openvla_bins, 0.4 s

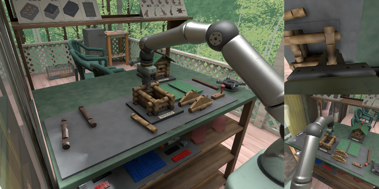R 22 -43 974, -1 88 47, -56 -39 73, 26. Camera 504, 0 -90 -44

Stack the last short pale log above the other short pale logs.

128 128 128 126 128 128 86
